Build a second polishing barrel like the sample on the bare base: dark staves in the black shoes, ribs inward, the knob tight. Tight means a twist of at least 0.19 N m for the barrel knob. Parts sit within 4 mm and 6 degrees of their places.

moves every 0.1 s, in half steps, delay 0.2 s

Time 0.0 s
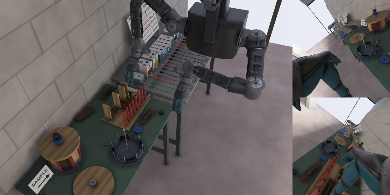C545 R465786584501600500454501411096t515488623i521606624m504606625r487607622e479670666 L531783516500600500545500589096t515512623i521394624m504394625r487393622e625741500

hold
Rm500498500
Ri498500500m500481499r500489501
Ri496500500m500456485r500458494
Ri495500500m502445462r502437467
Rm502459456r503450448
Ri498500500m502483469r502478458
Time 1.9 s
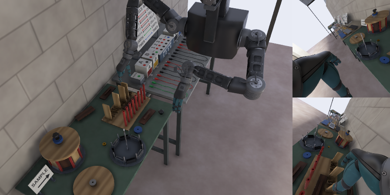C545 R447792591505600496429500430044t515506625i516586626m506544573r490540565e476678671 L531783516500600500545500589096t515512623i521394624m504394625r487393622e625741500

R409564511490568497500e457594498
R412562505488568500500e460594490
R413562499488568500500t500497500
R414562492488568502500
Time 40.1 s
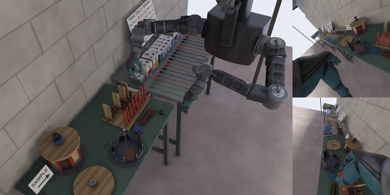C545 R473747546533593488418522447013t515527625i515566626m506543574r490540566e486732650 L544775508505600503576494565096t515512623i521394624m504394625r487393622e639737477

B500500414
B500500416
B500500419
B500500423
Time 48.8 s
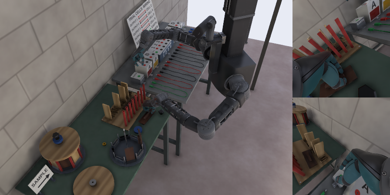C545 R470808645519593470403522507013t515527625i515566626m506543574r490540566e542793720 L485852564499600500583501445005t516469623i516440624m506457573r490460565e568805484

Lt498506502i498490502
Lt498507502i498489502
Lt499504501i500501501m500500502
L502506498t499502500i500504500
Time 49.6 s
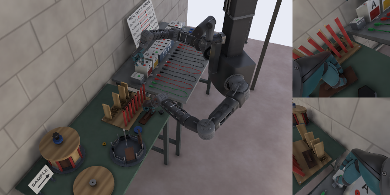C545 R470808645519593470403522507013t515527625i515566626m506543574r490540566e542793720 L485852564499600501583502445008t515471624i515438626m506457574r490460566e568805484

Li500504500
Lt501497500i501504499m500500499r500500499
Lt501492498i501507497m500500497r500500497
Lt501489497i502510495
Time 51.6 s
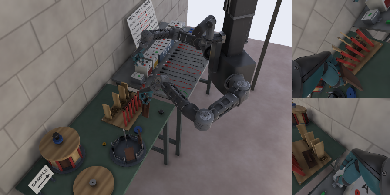C545 R470808645519593470403522507013t515527625i515566626m506543574r490540566e543793720 L478817553482593468587500451004t515469624i516446625m506456567r490458559e562785486

L435466412531452493500
L437466414532452495500
L439464412530452500500
L436464410529452502500
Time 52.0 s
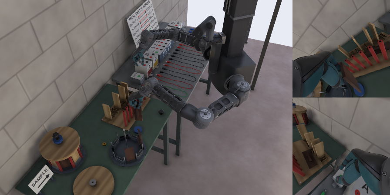C545 R470808645519593470403522507013t515527625i515566626m506543574r490540566e542794720 L464808534498599486599500484003t515469624i517446625m506457568r490459560e561783488

L437466412527456504500
L441474416525464504500
L454498434517474504500
L469520456508484503500e496496511
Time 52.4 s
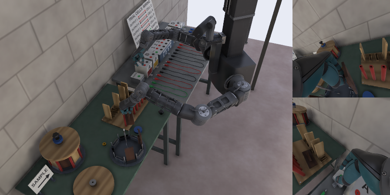C545 R470808645519593470403522507013t515527625i515566626m506543574r490540566e542794720 L451801516499600508599499517003t515469624i517446625m506457568r490459560e558780492

L485528480e502504500
L495524493
L498516500
hold
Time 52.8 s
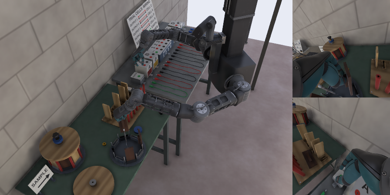C545 R470808645519593470403522507013t515527625i515566626m506543574r490540566e542793720 L444802507496599516596499529003t515469624i517446625m506457568r490459560e556779495

hold
hold
L495502507500494502500
L490504514499488504500
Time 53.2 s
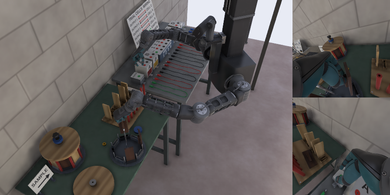C545 R470808645519593470403522507013t515527625i515566626m506543574r490540566e542793720 L444805507496599515596499529003t515469624i517446625m507457568r490459560e556780495

L488512518498488502500
L488520514500490498500
L484538504503494492500
L484550498504496487500t501496500
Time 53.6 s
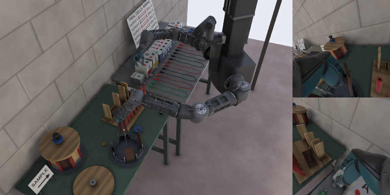C545 R470808645519593470403522507013t515527625i515566626m506543574r490540566e542793720 L442806509493599514594501535003t515469624i517446625m506457568r490459560e556781496

L485546496504498487500
L490532497503500492500
L494516499
L498508498500500498500
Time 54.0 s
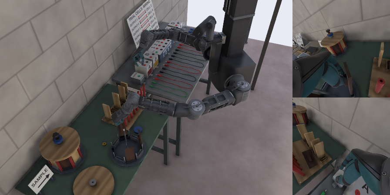C545 R470808645519593470403522507013t515527625i515566626m506543574r490540566e542793720 L440815509500599517592493538003t515469624i517445626m506457568r490459560e551782504

hold
L500500500
hold
hold
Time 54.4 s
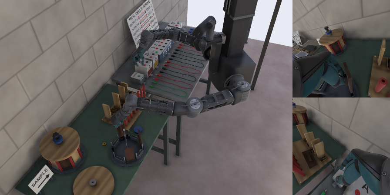C545 R470808645519593470403522507013t515527625i515566626m506543574r490540566e542793720 L439817509503598517592491538003t515469625i517445626m506457568r490459560e550781507

L505496503502502498500
L507494505501504496500
L505496503501504496500
hold
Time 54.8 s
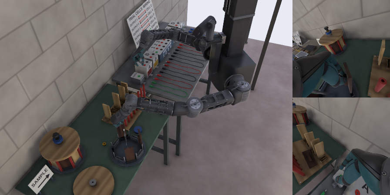C545 R470808645519593470403522507013t515527625i515566626m506543574r490540566e542793720 L439817509503598518592490537003t515469625i517445626m506457568r490459560e550781507

hold
L500500500
hold
hold
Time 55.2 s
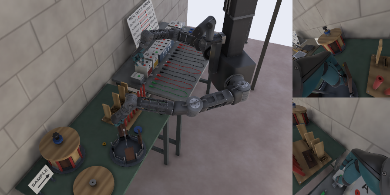C545 R470808645519593470403522507013t515527625i515566626m506543574r490540566e542793720 L440817510505598518593488535003t515469625i517445626m506457568r490459560e550781507

L500504498500500498500
L501506496
L500510498502500498500
L500512498
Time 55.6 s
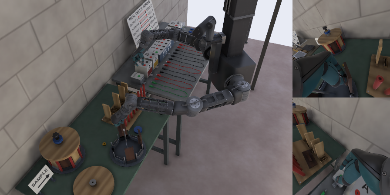C545 R470808645519593470403522507013t515527625i515566626m506543574r490540566e542793720 L440817510506598518593488536003t515469625i517445626m507457568r490459560e550781508

L500512500
L500508500
L496504499
L493502497
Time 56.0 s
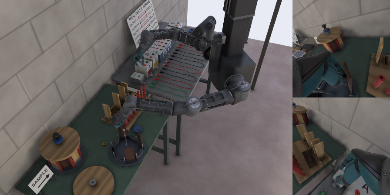C545 R470808645519593470403522507013t515527625i515566626m506543574r490540566e542793720 L440819509507598519593487535003t515469625i517445626m507457568r490459560e549782508

L496500499499500504500
L503502495497500507500
L510506488497500508500
L512510488497500507500
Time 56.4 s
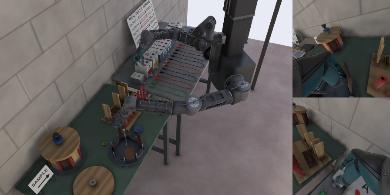C545 R470808645519593470403522507013t515527625i515566626m506543574r490540566e542793720 L439820509507598519593487535003t515469625i517445626m506457568r490459560e549782509

L509508493499500504500
hold
hold
hold
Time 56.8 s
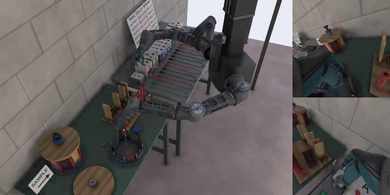C545 R470808645519593470403522507013t515527625i515566626m506543574r490540566e542793720 L441821507501599516593493536003t515469625i517445626m506457568r490459560e553785501

L507512491
L514522484500500502500
L515530480
L510526484
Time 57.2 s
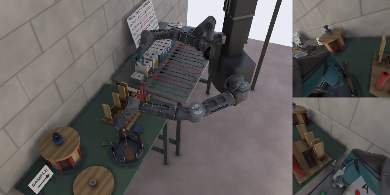C545 R470808645519593470403522507013t515527625i515566626m506543574r490540566e543793720 L441822507501599517593493536003t515469625i517445625m507457568r490459560e553786500

L503514493
L500504498
hold
hold
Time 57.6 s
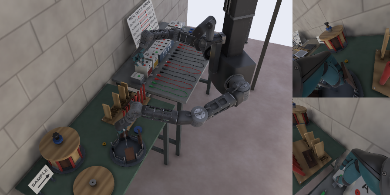C545 R470808645519593470403522507013t515527625i515566626m506543574r490540566e542793720 L444826504500599517593494536003t515469625i517445625m506457568r490459560e556789496

hold
hold
L500500500t500498499i500502499
Lt500499500i500501500
Lt500502500i500498500
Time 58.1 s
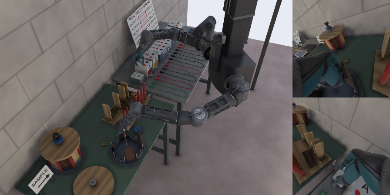C545 R470808645519593470403522507013t515527625i515566626m506543574r490540566e542793720 L443827504500599517593494536003t515469625i517445626m506457568r490459560e556790495

Lt500504500i500496500
Lt500508500i499489500m500500502r500500501
Lt500504500r500501503
Lt500499500m500500502r500501504
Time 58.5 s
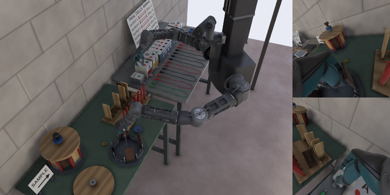C545 R470808645519593470403522507013t515527625i515566626m506543574r490540566e542793720 L444827504500599517593494536006t515471625i517444625m507457568r490459560e556790495

Li499498500m500500502r500501504
L500500498m500500502
L500498498m500500502
L501494496m500500502r500500501
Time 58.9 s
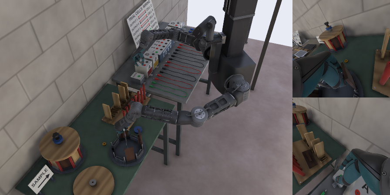C545 R470808645519593470403522507013t515527625i515566626m506543574r490540566e542793720 L444827504500599517593494536013t515473625i515434626m507457570r490460565e556790495

L501488494m500500502
L501488494m500500502
hold
hold
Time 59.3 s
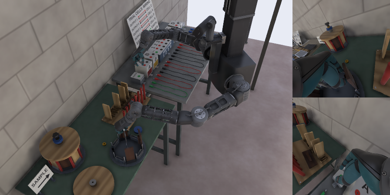C545 R470808645519593470403522507013t515527625i515566626m506543574r490540566e542793720 L444826503500599517593494536012t515473625i515434626m507457573r490460566e556789495

hold
R512478502500498500500 L500476500
R531454508500496498500 L500452502498500500500e498468500
R563442515499492496500 L503428510492500499500e495456505
R590446521499488494500 L507422517483498496500
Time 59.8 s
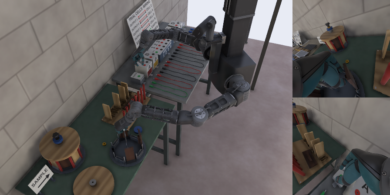C545 R471807645520593470403522507013t515527625i515566626m506543574r490540566e543793720 L444824502500599517593494536012t515473625i515434626m507457574r490460566e556788495

R609448527499484492500 L510426527477498495500
R615448528499480490500 L512444529475498496500
R615448528500476488500 L507468517484498498500
R617450525500474488500 L503488506
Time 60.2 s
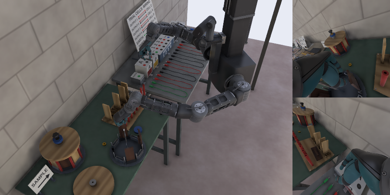C545 R487796649525593471403525499013t515527625i515566626m506543574r490540566e551788726 L445808505502600507593496537012t515473625i515434626m507457574r490460566e555779497

R617450525500476488500
R617450525500476488500
R615450528501478490500 L500500500
R611452526501482492500
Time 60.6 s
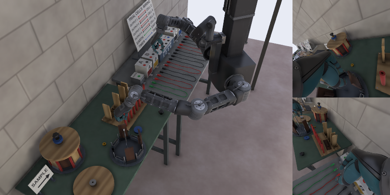C545 R508787654534591476406531486013t515527625i515566626m506543574r490540566e565780734 L446804507502600500592498538012t515473625i515434626m507457574r490460566e554777499

R594460521501486492500
R573470516501490494500e539492506
R540484508
R515494504500498498500
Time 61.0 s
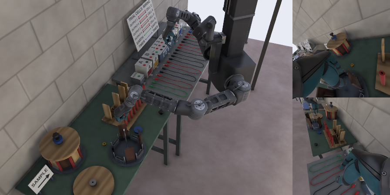C545 R533776660543589482411537473013t515527625i515566626m506543574r490540566e580774737 L446804507502600500592498538012t515473625i515434626m507457574r490460566e554777499

hold
hold
hold
R500494500e498494500 L500492500e500492502
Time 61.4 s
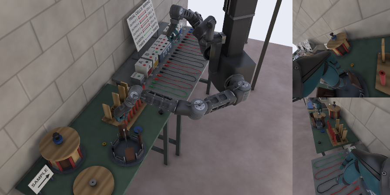C545 R539774661544588483412539471013t515527625i515566626m506543574r490540566e583773738 L446804507502600500592498538012t515473625i515434626m507457574r490460566e554777499

R500482500e498482500 L500482500e500480502
R500468500e498470500 L500468500e500468500
R500456500e494462499 L500458500e498460500
R500446500e486460498 L500446500e499452504
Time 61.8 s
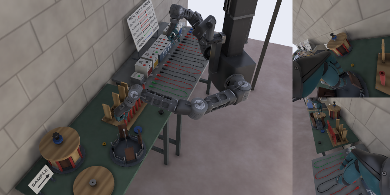C545 R539773661545588483413539471013t515527625i515566626m506543574r490540566e582772738 L446803507502600500592498538012t515473625i515434626m507457574r490460566e554775499

R500452500e486464498 L500452500e499456504
R498462500e492466499 L500460500e498462502
R500466500e502462502 L500468500e500466500
R500460500e502456500 L500460502e500458500
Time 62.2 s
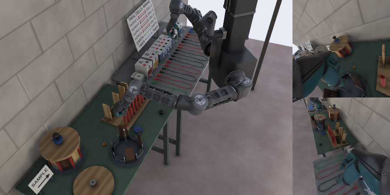C545 R539764661544588483413539471013t515527625i515566626m506543574r490540566e580765737 L446794507502600500592498538012t515473625i515434626m507457574r490460566e554766499

R500458500e500458500 L500458502e498456500
R500460500e502458500 L500458500e500458500
R500462500e500462500 L500464500e500464500
R500464500e500462500 L500466500e500464500
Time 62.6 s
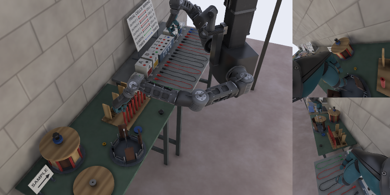C545 R539755661545588483413539471013t515527625i515566626m506543574r490540566e580757737 L446785507502600500592498538012t515473625i515434626m507457574r490460566e554758499

R500462500e498462500 L500462500e498462502
R500464500e502460500 L500462500e500462500
R500462500e500462500 L500462500e500462500
R500464500e502460500 L500464500e500462500
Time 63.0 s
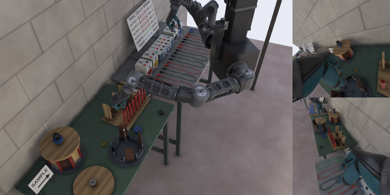C545 R539747661545588483413539471013t515527625i515566626m506543574r490540566e580749737 L446777507502600500592498538012t515473625i515434626m507457574r490460566e554750499

R500464500e502462500 L500464500e498464500
R500464500e502462500 L500466500e500464500
R500466500e500466500 L500468500e500466500
R500472500e506466501 L500472498e500470498
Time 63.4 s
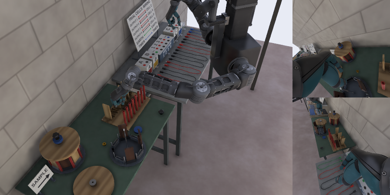C545 R539740661545588483413539471013t515527625i515566626m506543574r490540566e580741737 L446770507502600500592498538012t515473625i515434626m507457574r490460566e554743499

R500484500e517468504 L500482500e500476498
R500494500e514480502
hold
hold
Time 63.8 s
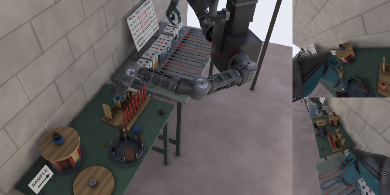C545 R538734661545588483413539471013t515527625i515566626m506543574r490540566e582734738 L446764507502600500592498538012t515473625i515434626m507457574r490460566e554737499

hold
hold
B503498500
B510491500
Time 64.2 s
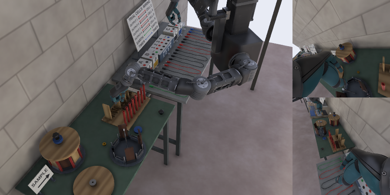C545 R538734661545588483413539471013t515527625i515566626m506543574r490540566e583733738 L446764507502600500592498538012t515473625i515434626m507457574r490460566e554736499

B521481500
B532471500
B540464500
B546459501
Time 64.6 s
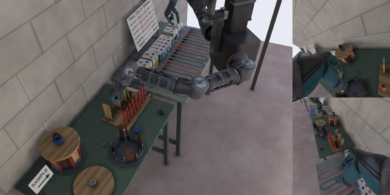C545 R535734663545588483413539471013t515527625i515566626m506543574r490540566e578733740 L442764509502600500592498538012t515473625i515434626m507457574r490460566e550736501

B548457501
B546458500
B541463500
B534470500
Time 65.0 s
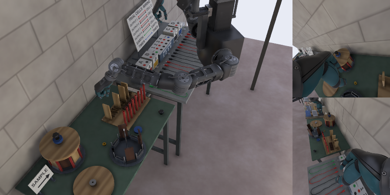C545 R516734673545588483413539471013t515527625i515566626m506543574r490540566e557733751 L423764518502600500592498538012t515473625i515434626m507457574r490460566e529736512

B524478500
B513488500
hold
hold
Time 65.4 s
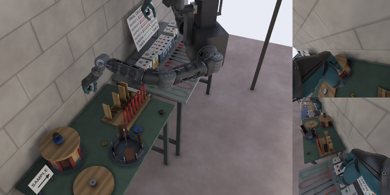C545 R495734684545588483413539471013t515527625i515566626m506543574r490540566e539733760 L402764529502600500592498538012t515473625i515434626m507457574r490460566e511736521

hold
hold
hold
hold
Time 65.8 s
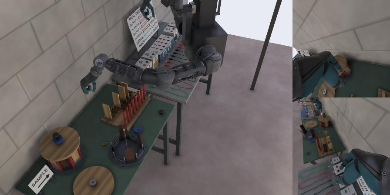C545 R494734684545588483413539471013t515527625i515566626m506543574r490540566e538733760 L402764529502600500592498538012t515473625i515434626m507457574r490460566e510736521

hold
hold
Li500499500
Lt500505501i500493501m499500506
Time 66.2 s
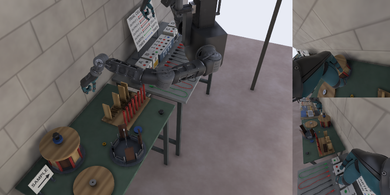C545 R494734684545588483413539471013t515527625i515566626m506543574r490540566e538733760 L402764530502600500592498538012t515473625i515434626m507457574r490460566e510736521

Lt499517502i500480502m498493526
Lt500530500i505469500m497468545
Lt500531498i506473498m498447542
Lt501524496i506481496m499449523
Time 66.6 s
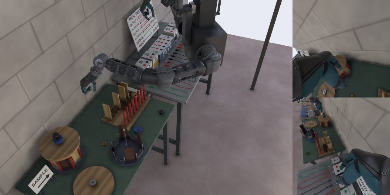C545 R494734684545588483413539471013t515527625i515566626m506543574r490540566e538733760 L402764530502600500592498538031t515483626i515420628m506455592r490460566e510736521

Li505490497m503467505
Li503495499m503485500
hold
hold
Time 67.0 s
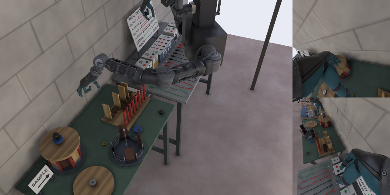C545 R494734684545588483413539471013t515527625i515566626m506543574r490540566e538733760 L402764530502600500592498538096t515512623i523395624m505398625r490460566e510736521

Lm500499500
hold
L502498502t500489502i500505501m500506500
L513492506500506500500t500482502i500512501m500512500
L528490512500514500500t500483501i500514501m500512500
L550516521500528500500t500488500i500512500m500512500
